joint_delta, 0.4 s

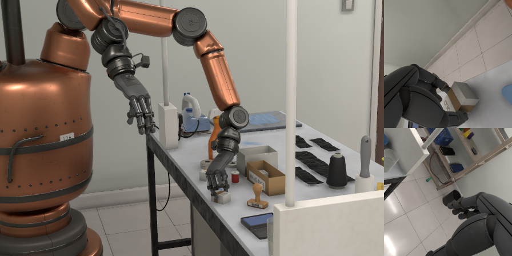R joints -46 63 -22 92 -70 18 98, 539 100 302, 0 0 -100, 100 0 0, 81, tips 13 -10 103, 18 89 104, 3 90 105, -11 90 102. L joints 64 76 16 72 18 35 -158, 389 413 23, 24 6 -97, -28 96 -1, 17, tips 12 -18 105, 13 -60 105, 5 -37 62, -8 -34 55. Torso joints 197. Camera 1776 -521 656, -82 50 -26, 53 85 -3

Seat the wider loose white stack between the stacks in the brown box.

R500500500500500500501500 L503487503517502493502484t501483496i502515496m500500496r500500496
